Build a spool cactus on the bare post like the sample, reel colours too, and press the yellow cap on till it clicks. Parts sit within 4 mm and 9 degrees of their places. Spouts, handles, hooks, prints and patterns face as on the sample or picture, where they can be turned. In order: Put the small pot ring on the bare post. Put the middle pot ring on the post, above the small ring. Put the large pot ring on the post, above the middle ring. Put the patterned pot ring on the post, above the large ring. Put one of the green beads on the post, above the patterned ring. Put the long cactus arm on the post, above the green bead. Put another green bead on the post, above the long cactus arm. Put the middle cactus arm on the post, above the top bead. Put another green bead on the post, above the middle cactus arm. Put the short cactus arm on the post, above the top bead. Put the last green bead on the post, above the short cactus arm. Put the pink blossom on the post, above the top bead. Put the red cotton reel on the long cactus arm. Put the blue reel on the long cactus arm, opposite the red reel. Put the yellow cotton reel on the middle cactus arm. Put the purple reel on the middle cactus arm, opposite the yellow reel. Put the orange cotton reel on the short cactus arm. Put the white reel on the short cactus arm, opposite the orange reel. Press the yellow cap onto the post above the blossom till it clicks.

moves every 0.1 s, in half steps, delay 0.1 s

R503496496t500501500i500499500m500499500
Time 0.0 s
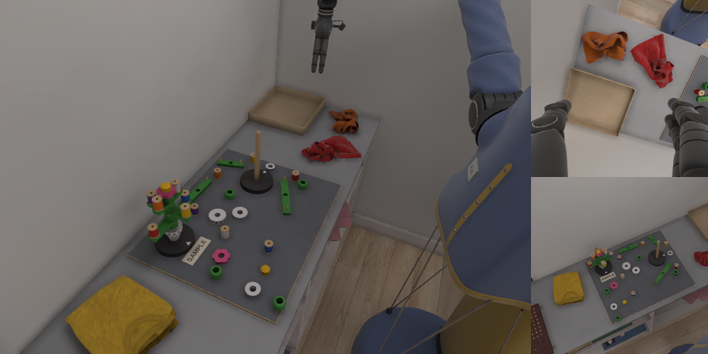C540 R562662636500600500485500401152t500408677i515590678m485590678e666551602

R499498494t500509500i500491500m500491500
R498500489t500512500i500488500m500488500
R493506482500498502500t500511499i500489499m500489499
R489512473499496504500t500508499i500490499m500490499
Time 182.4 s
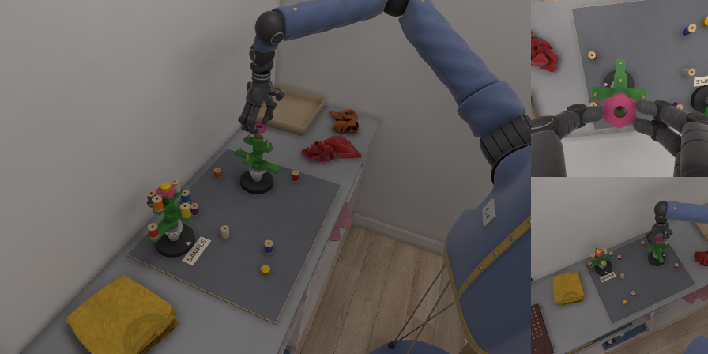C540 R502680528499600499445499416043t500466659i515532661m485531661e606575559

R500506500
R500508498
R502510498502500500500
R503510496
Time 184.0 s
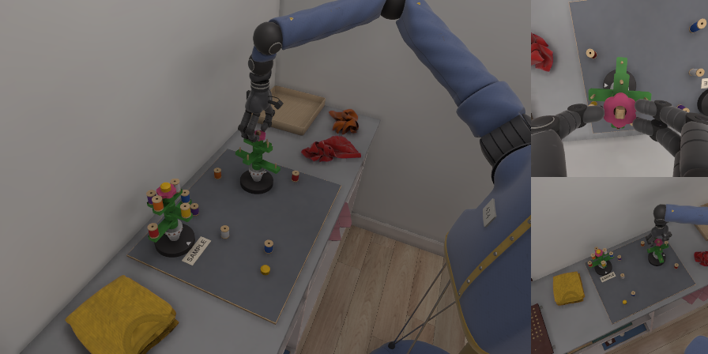C540 R502688528500600500446500416049t500464666i515535667m485535667e604578559

Rt500448512i500553512m500553512
Rt500460501i500535502m500535502
hold
Rt500491497i500507498m500507498
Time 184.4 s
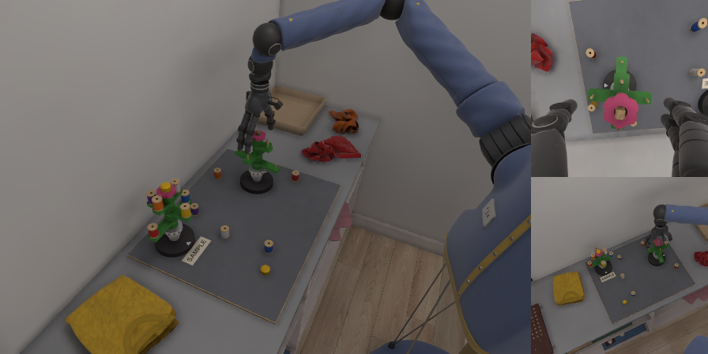C540 R502689528500600500446500416149t500413678i515585680m485585680e604578560

R503496496t500497499
Rt500504500i500497499m500497499
R502494498t500513500i500488500m500489500
R502492498m500489500
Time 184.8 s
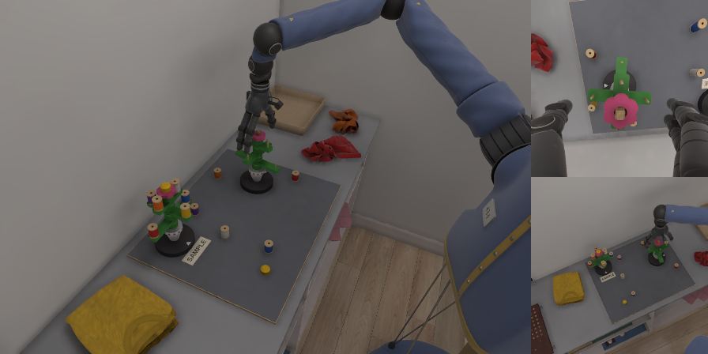C540 R502689528500600500446500416152t500412677i515586678m485586678e604578560

R505488497t500510500i500489500m500489500
R509484496t500507500i500489500m500489500
R513482496500498500500t500506500i500489500m500489500
R517482497t500506500i500489500m500489500
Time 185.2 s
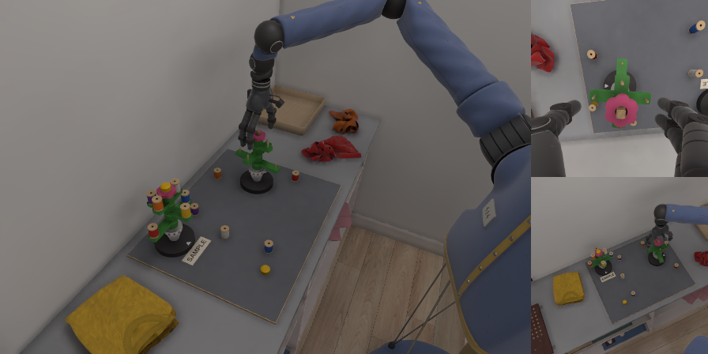C540 R503686528500600500446500416123t500425677i515571678m485571678e605577560

R523484496500498500500t500506500i500489500m500489500
R527486495500496500500t500507500i500489500m500489500
R532488494t500508500i500489500m500489500
R536488492500496500500t500509500i500489500m500489500
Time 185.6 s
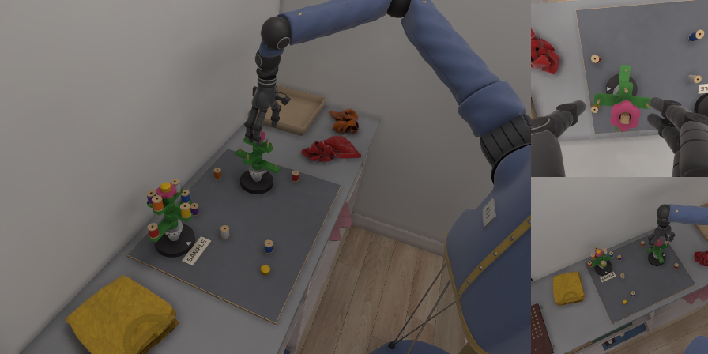C540 R508684528500600500448500414102t500433677i515557678m485557678e609577562

R542492494500494500500t500509500i500488500m500489500e528502513
R546498494t500509500i500488500m500488500
R544504494500496498500t500509500i500488500m500488500
R543510496500494498500t500509500i500488500m500488500
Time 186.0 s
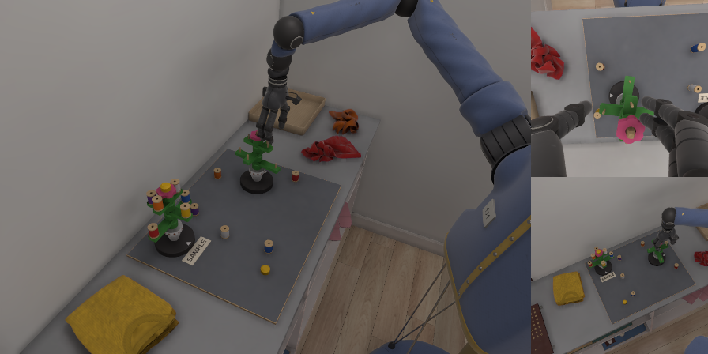C540 R517683527500600500451500413074t500445677i515542678m485542678e617578566

R541516497498494500500t500511500i500487500m500487500
R539520497498494500500t500511500i500489500m500488500
R537522499500494500500t500512500i500494500m500494500e523516517
R535524500t500512500i500496500m500496500
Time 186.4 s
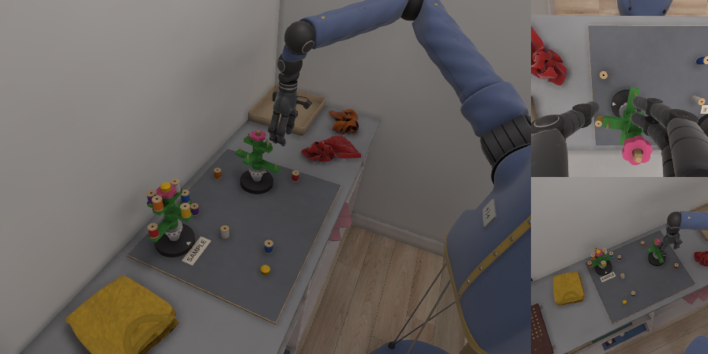C540 R525688527500600499455499411050t500457677i515529679m485529679e622581570

R532526502500496500500t500513500
R528532505500494500500t500503499i500496499m500496499
R525536507500494500500t500504500i500499500m500499500
R521536506500494500500t500503500
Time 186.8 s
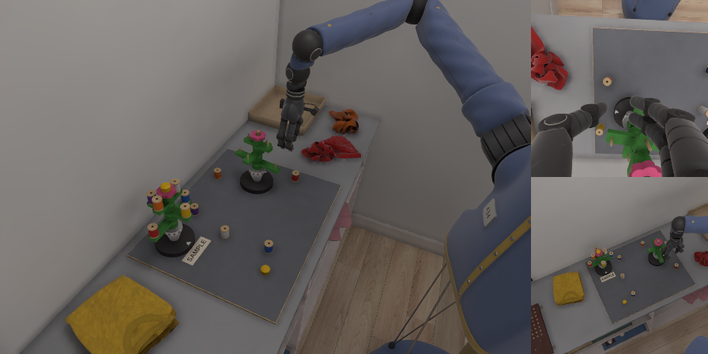C540 R531695528500600499458499409036t500468677i515526678m485526678e627585573

R519536506500494500500t500504500i500501500m500501500
R517536507500496500500e510520510
R515536509500496500500
R515536509500494500500
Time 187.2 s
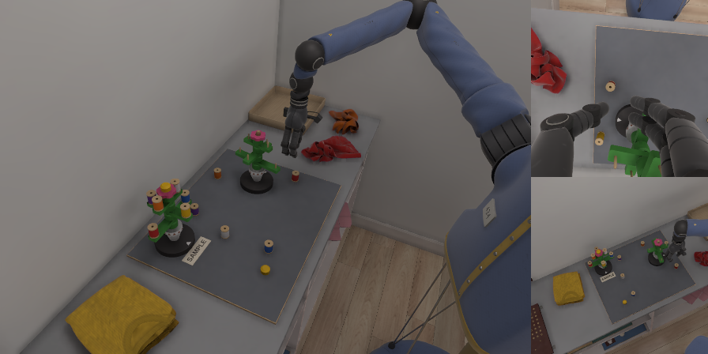C540 R535703530500600499462499408033t500471677i515526678m485527678e629590576

R515538509500494500500
R513538508500496500500
R513538506500496500500
R511536506500494502500
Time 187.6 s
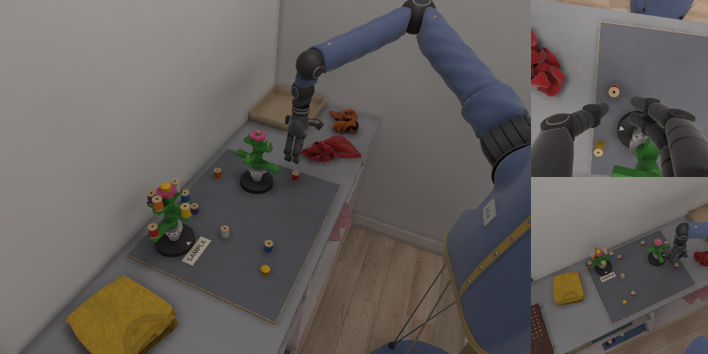C540 R538713533500600499466499406033t500471677i515526678m485527678e631596578

R509536506500494502500
R509532506500496500500e504538511
R507528505500496500500e504538511
R507526505
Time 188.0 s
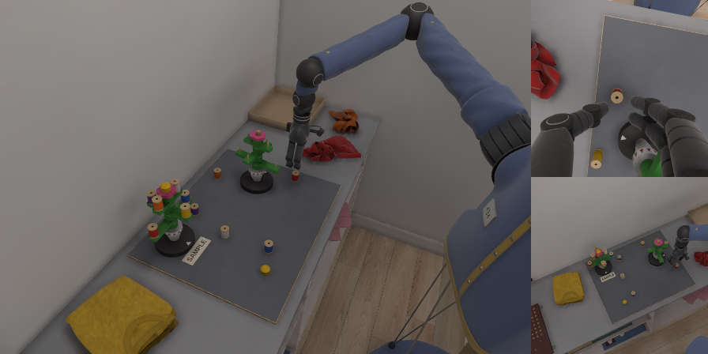C540 R539720534500600499469499405033t500471677i515526678m485527678e632600580

R506522503500498502500
R506520501502498500500
R504518501502498500500
R502514500e501520504
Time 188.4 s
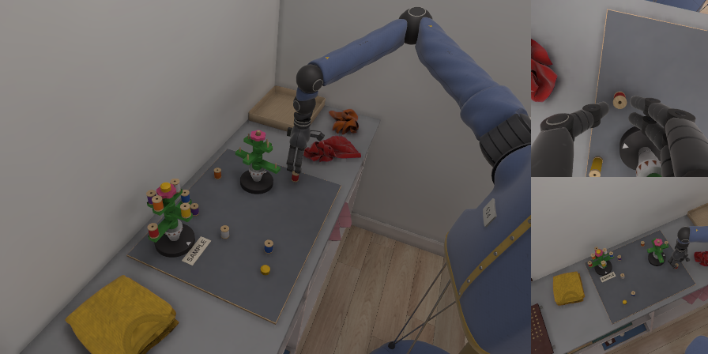C540 R540726535500600499471499404033t500471677i515526678m485527678e632604581

R502510500e505528507
R502508498e505526507
R502504498
R503502496
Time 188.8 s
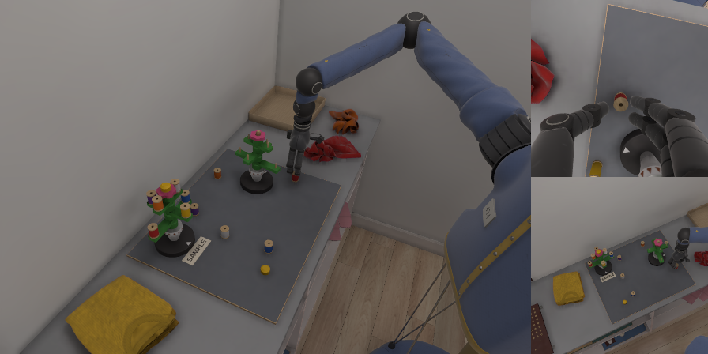C540 R540729536500600499471499404033t500471677i515526678m485527678e632608582

hold
hold
hold
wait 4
R502508498
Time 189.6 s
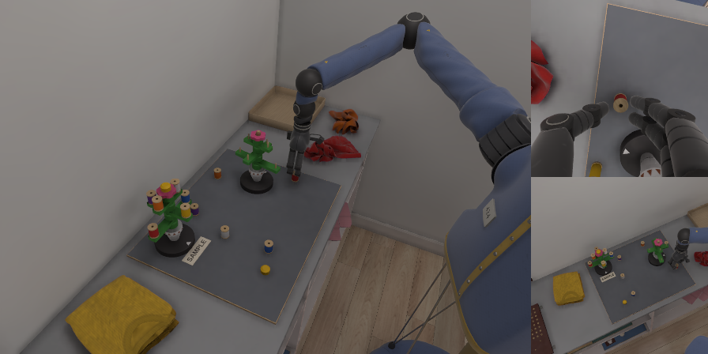C540 R540729536500600499471499404033t500471677i515526678m485527678e632609582

R502518498
R500526498
R500528498
R502522498
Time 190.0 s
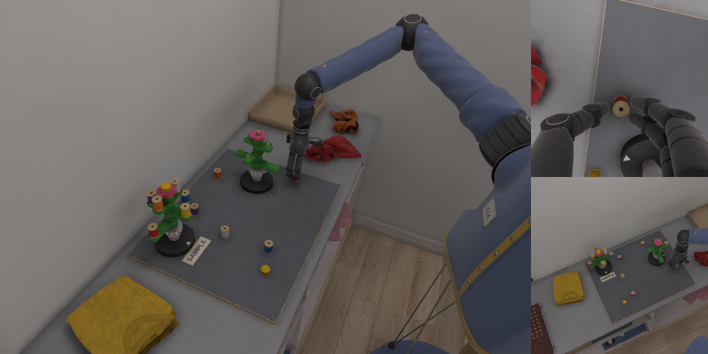C540 R540734536500600499471499404033t500471677i515526678m485527678e631610582

R502512498
R502504498
hold
hold
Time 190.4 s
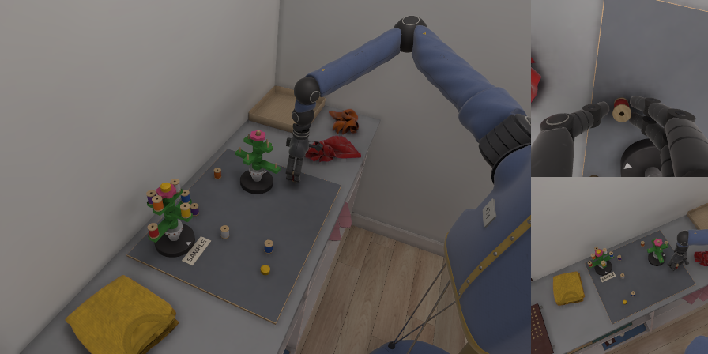C540 R540737536500600499471499404033t500471677i515526678m485527678e631612582

Rt500505500i500496500m500496500
Rt500512500i500489500m500489500
Rt500504499i500497499m500497499
Rt500503500i500498500m500498500
Rt500503499i500498499m500498499
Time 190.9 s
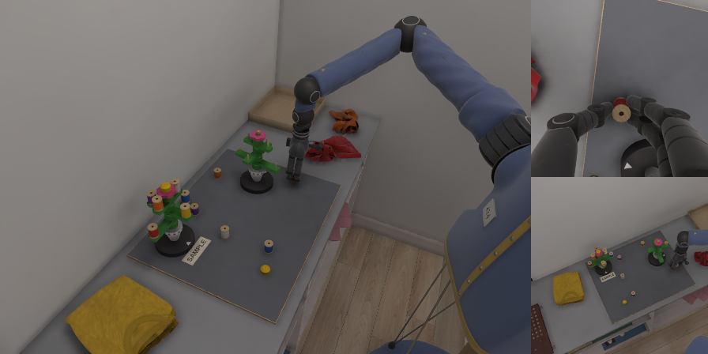C540 R540737536500600499471499404021t500478677i515521678m485521678e631612582

Rt500508498i500494499m500494499
Rt500512496i500491498m500490498
Rt500512495i500491497m500490497
R501494496i500491497
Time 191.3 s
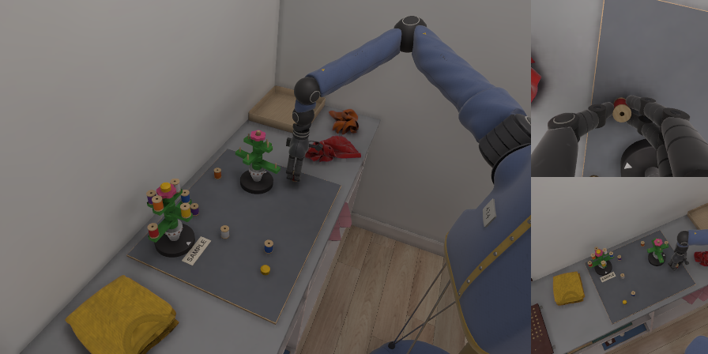C540 R540737536500600499471499404017t500481676i515519678m485520678e631612582

R501484496
R501470496t500511496
R497448493e506482499
R490428488e503472496
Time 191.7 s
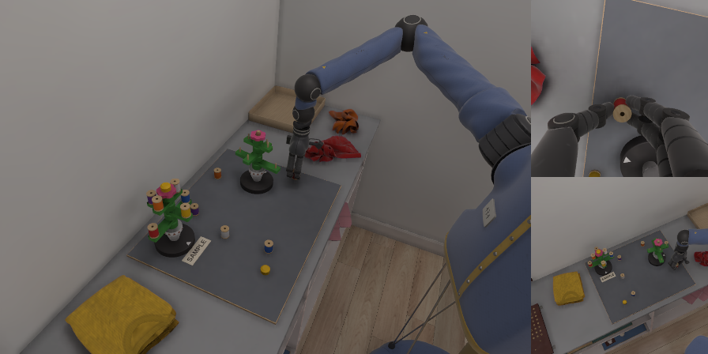C540 R540733536500600499471499404016t500481676i515519678m485520678e631611582

R481410480e492462490
R475400473e482458487
R469396468e473454481
R464404465e466454477
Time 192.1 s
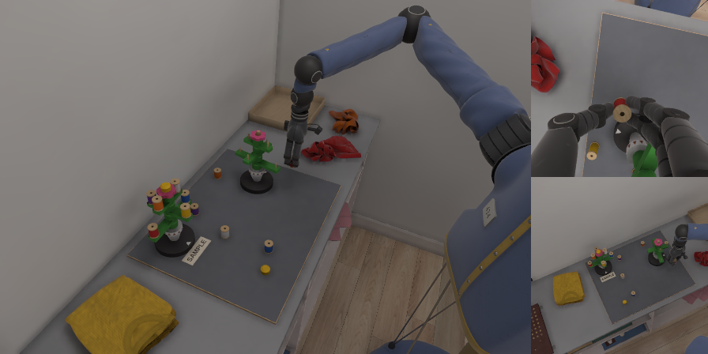C540 R535714531499600499471499404016t500481676i515519678m485520678e630603580

R451418456e449456470
R442440451e437460466
R444470451e435472466
R455494459e448488474
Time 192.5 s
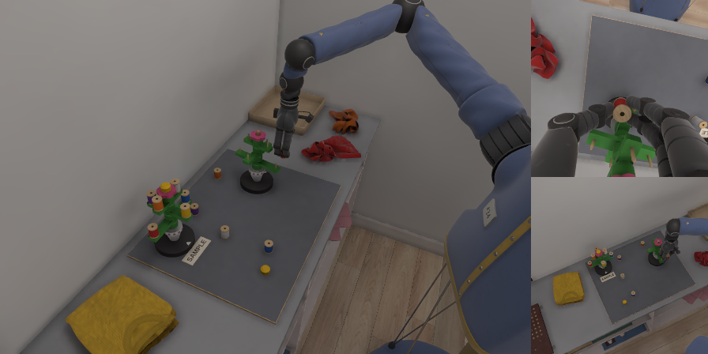C540 R524699522500600499471499404016t500481676i515519678m485520678e620593573

R474508475e468502486
R492512488e486508497
R499508496
R501502496
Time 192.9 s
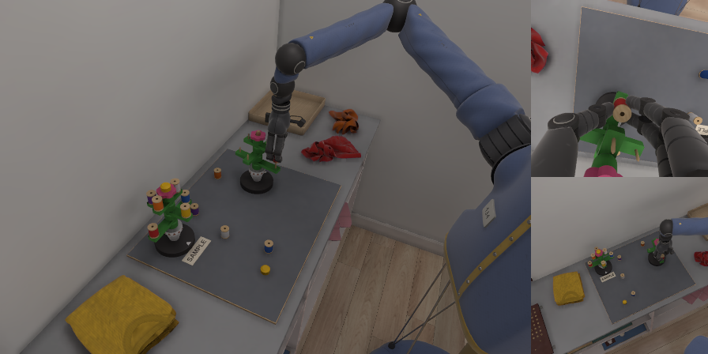C540 R519701518500600499471499404016t500481676i515519678m485520678e612591569

hold
hold
hold
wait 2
R502500500496500501500
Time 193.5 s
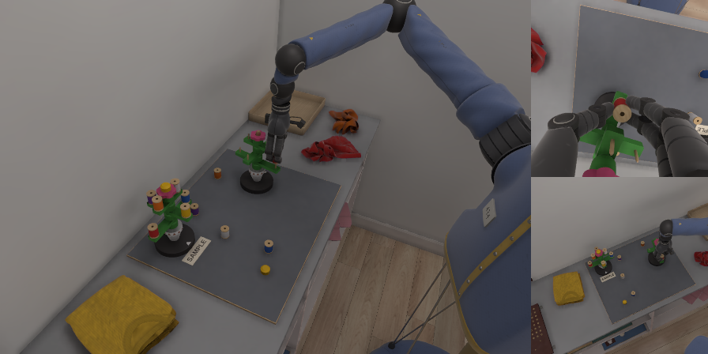C540 R519701517500600499471499404016t500481676i515519678m485520678e612591569

R502504500493500503500
R502506500
R502506498498500502500
R502508498
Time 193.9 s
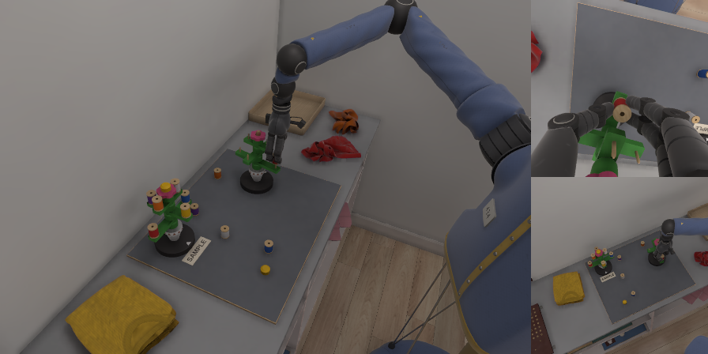C540 R519702518499600496471496404016t500481676i515519678m485520678e614593571

R502508498
R503508496
R501508496
R500510498
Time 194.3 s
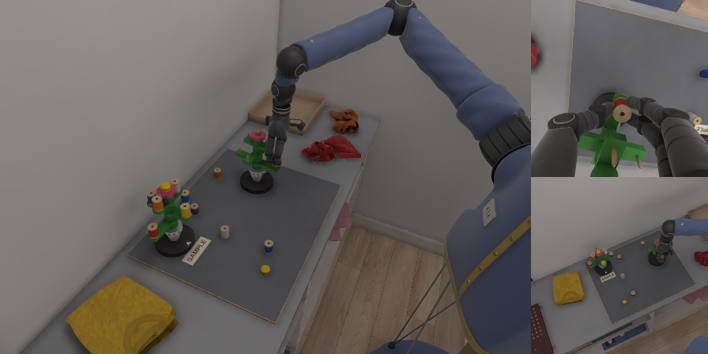C540 R519705518498600495471495404016t500481676i515519678m485520678e614594571

R502512498
R502510498
R503506496
R503502496i500491497m500490496
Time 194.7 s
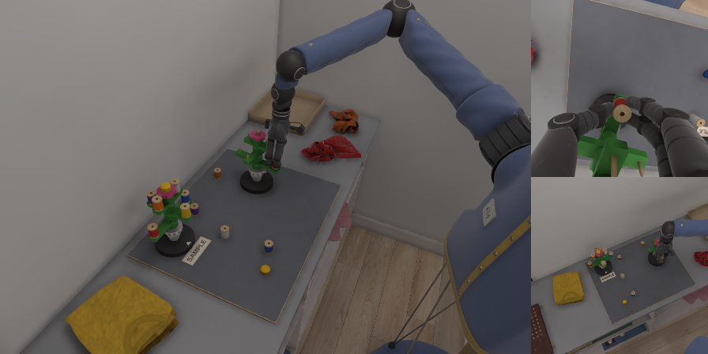C540 R519708518498600495471495404016t500481676i515519678m485520678e613596572

hold
hold
Rt500508498i500493498m500492498
Rt500503499i500498499m500497499
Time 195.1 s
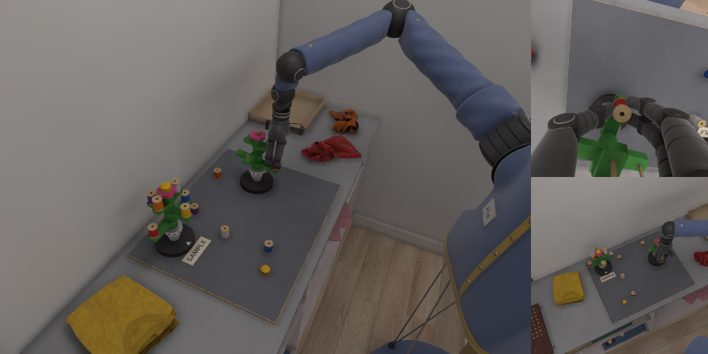C540 R519709518498600495471495404016t500481676i515519678m485520678e613596572

Rt500499500i500501500m500501500
Rt500498500i500502500m500502500
R500498498t500497500i500503500m500503500
Rt500496500i500504500m500504500
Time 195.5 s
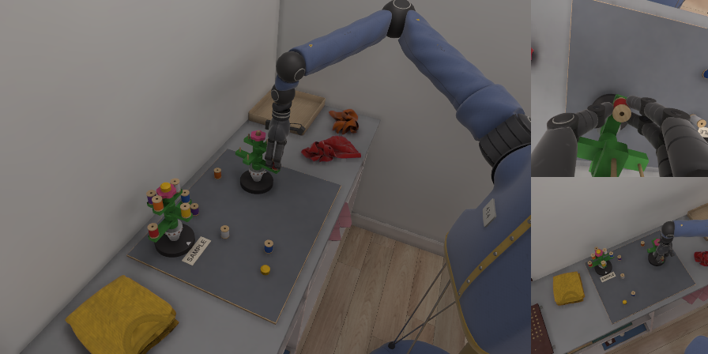C540 R519709518498600495471495404020t500479677i515521678m485521678e613596572

Rt500494500i500506500m500506500
Ri500504500m500504500
hold
Ri500501500
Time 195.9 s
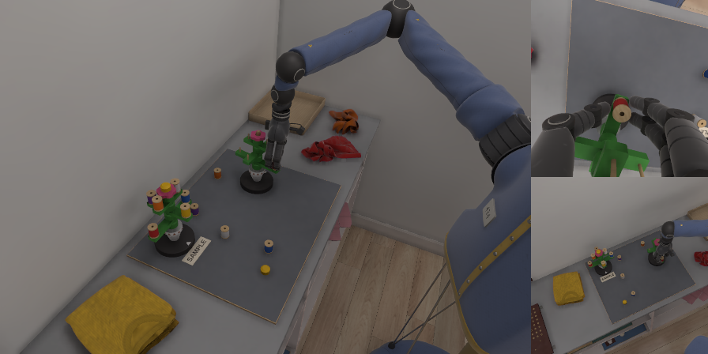C540 R519709518498600495471495404031t500473677i515526678m485526678e613596572

R503494496
R503484496
R503472492e503486496
R503456474
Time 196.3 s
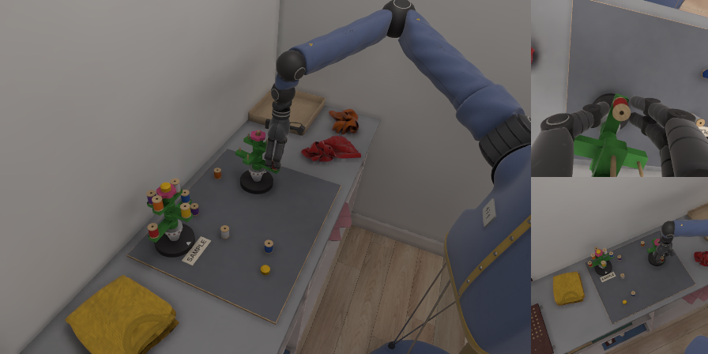C540 R519706517498600495471495404032t500472677i515527678m485527678e614595571

R502448454
R502456425
R498474402502500498500e449476466
R494494391e435478457
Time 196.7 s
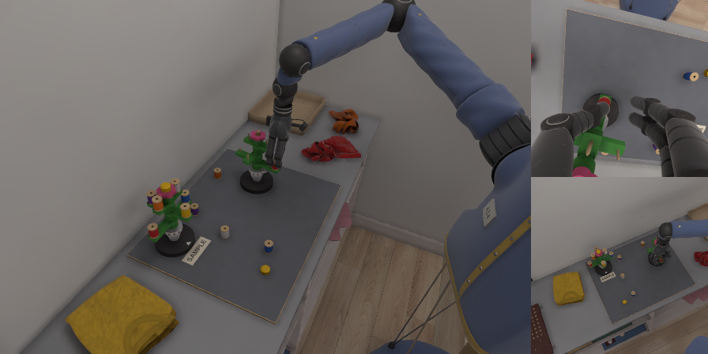C540 R519698503498600496471496404032t500472677i515527678m485527678e607589566

R492510391e433488457
R493520393e431498457
R493528395500500500500e427506454
R493534395500500500500e426510452
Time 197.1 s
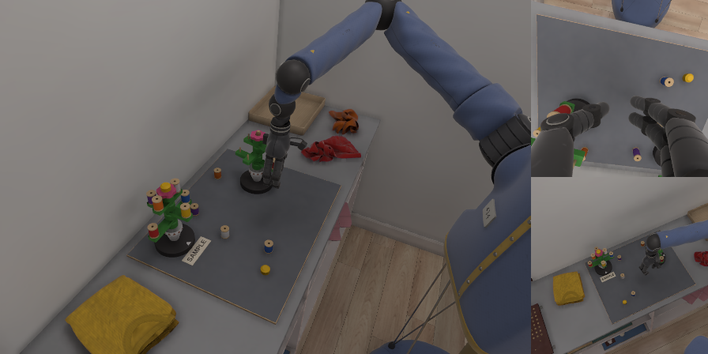C540 R518701482499600497471497404032t500472677i515527678m485527678e596586558

R492538399e426516448
R492544399500500500500e425522445
R493548405e429524446
R494556413500500500500e434532451
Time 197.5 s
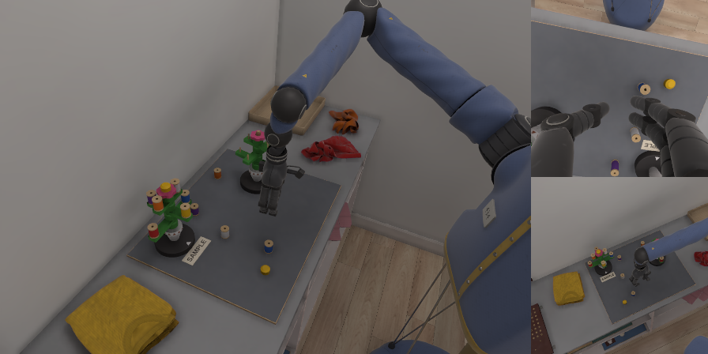C540 R515712458500600499471499404032t500472677i515527678m485527678e575589542

R497562426e441538455
R499560449e455540467
R500550469e471536482
R501538486
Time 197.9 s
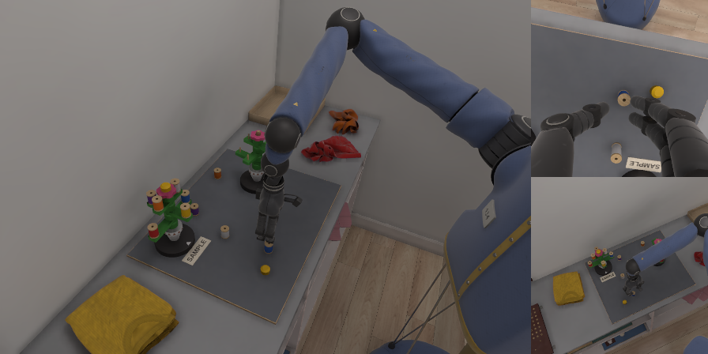C540 R515725446500600499471499404032t500472677i515527678m485527678e564596534

R501524494
R503510496
hold
hold
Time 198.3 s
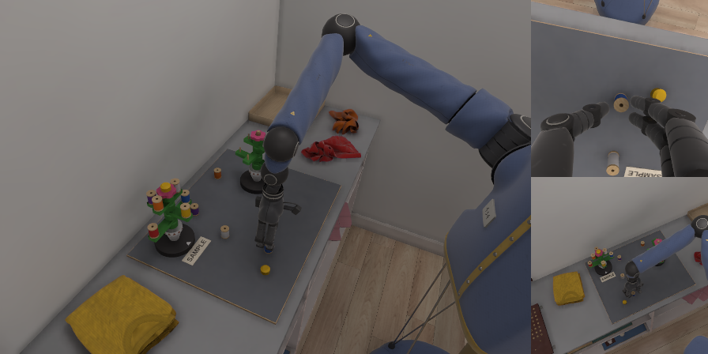C540 R515729446500600498471498404032t500472677i515527678m485527678e563598533

hold
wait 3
R500508498
R500518498
R500528498
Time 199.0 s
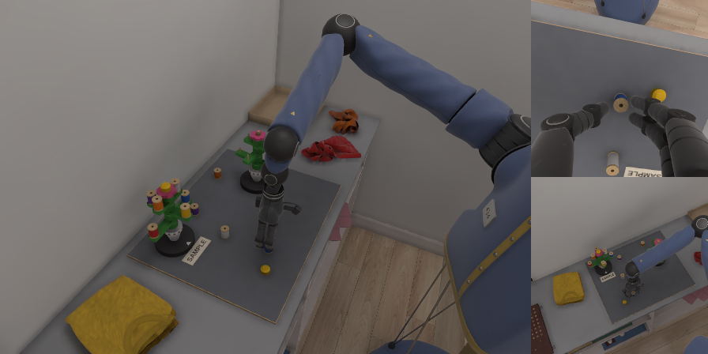C540 R515731446500600498471498404032t500472677i515527678m485527678e562600533

R502530498
R502522498
R502512498
hold
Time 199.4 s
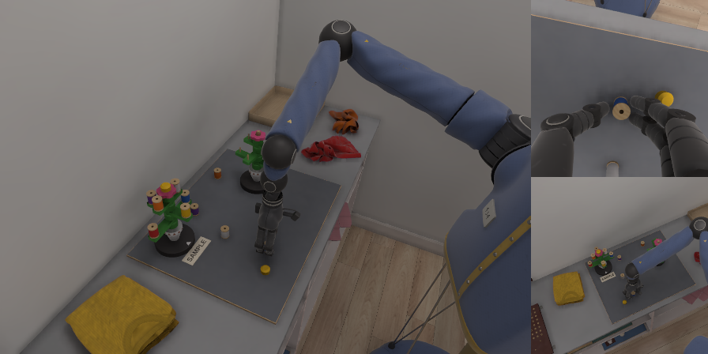C540 R515736446500600498471498404032t500472677i515527678m485527678e561604533

R500500498
R500498498
hold
Rt500505500i500496500m500496500
Rt500511500i500489500m500488500
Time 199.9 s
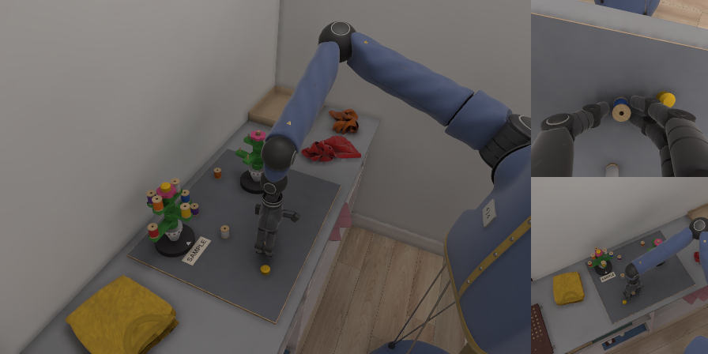C540 R515737446500600498471498404032t500472677i515527678m485527678e561604533

Rt500504499i500497499m500497499
Rt500503500i500498500m500498500
Rt500504498i500497499m500498499
Rt500509497i500493498m500493498
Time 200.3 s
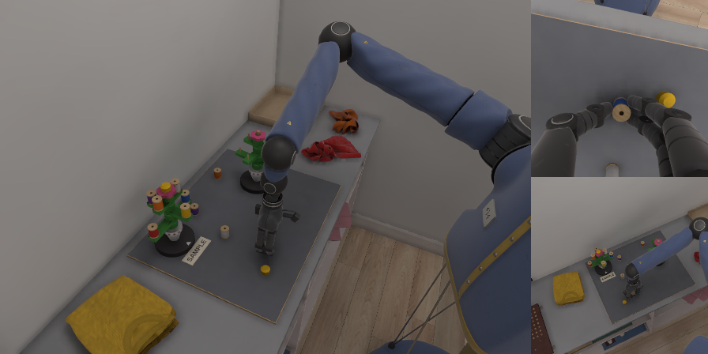C540 R515737446500600498471498404021t500478677i515522678m485521678e561604533

Rt500512496i500490497m500490497
Ri500490497
R502496498
R500486500e502490498
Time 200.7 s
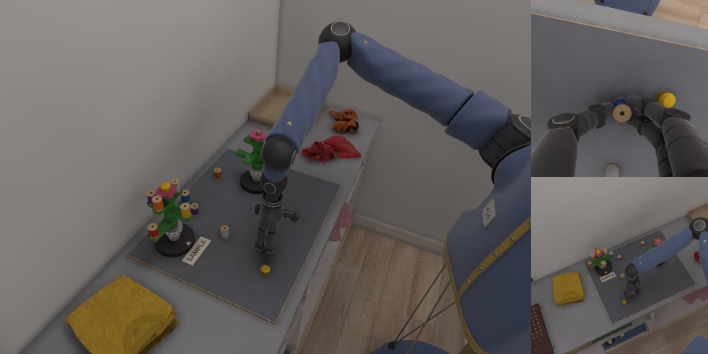C540 R515737446500600498471498404017t500480676i515520678m485519678e561604533

R497472506
R491456517
R484444534500502500500
R474436552500508500500
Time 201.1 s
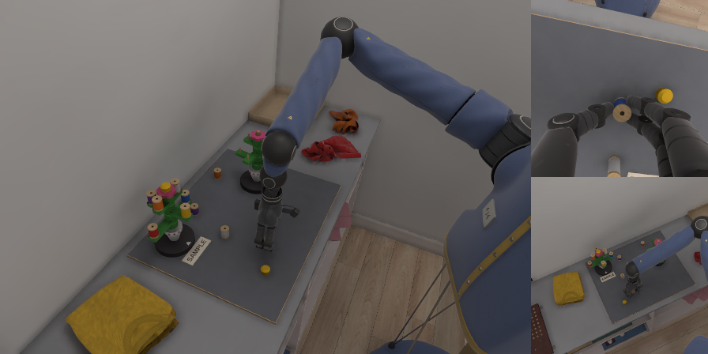C540 R514732448500600498471498404017t500480676i515520678m485519678e563600534

R466432565500512500500e538468527
R460432572502514498500e536468525
R458436576502514498500e534474525
R458442576502514500500e532482524
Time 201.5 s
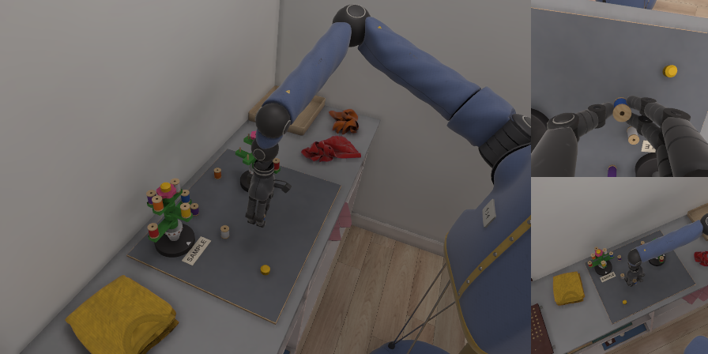C540 R505717464500600498462498407017t500480676i515520678m485519678e573592542

R457442579502516500500e529482520
R459446580502516500500e524484515
R456448581502514500500e522486514
R458450582502514500500e518488512
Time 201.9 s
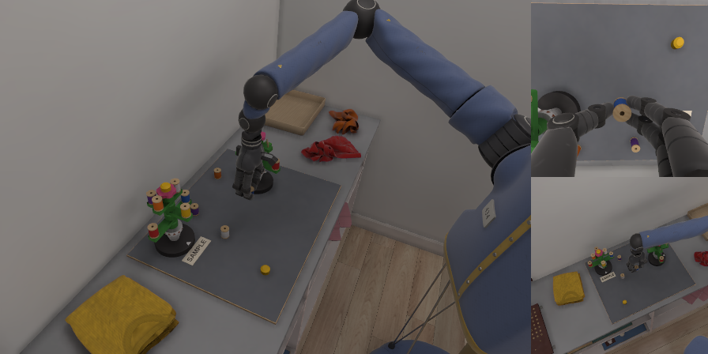C540 R495705481500600498452499412017t500480676i515520678m485519678e579588546

R460450584502516500500e517488509
R464452585502514500500e513490506
R466454587502514500500e509492504
R469458590502516500500e511478498
